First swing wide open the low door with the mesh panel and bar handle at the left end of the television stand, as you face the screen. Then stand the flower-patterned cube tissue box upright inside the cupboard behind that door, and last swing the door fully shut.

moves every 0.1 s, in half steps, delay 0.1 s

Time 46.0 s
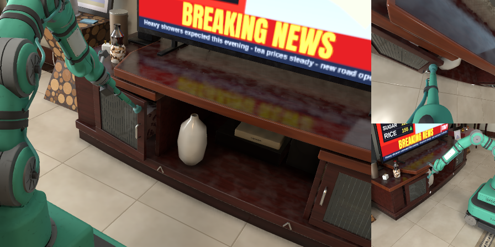C531 R465669562553575539584449483040e419546457

R522504526
R518502522502502498500
R514502519
R509502515
R507500511
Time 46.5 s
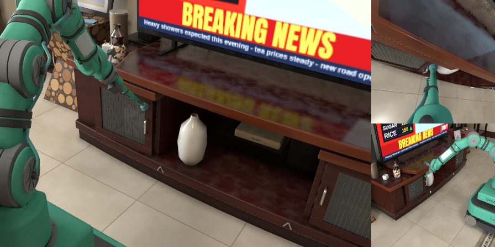C531 R470670569555574539584448481040e422551462

R505502506
hold
hold
hold
hold
R495496490
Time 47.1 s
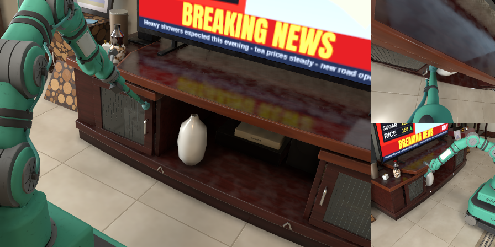C531 R471670570555574539583448481040e422552464

R486492477498500502500
R475486458498500504500
R465482441498502504500
R458476426496502506500
R455474420496500506500
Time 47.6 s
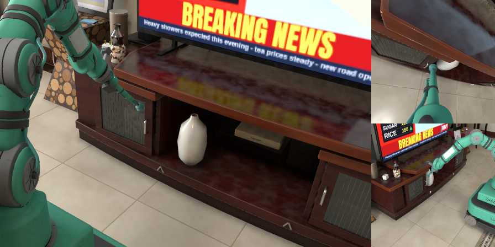C531 R465666560553576538585450482040e420546458

R454474424496500506500
R460478432494502505500
R472484451
R484492471498500504500
R493498485498500502500
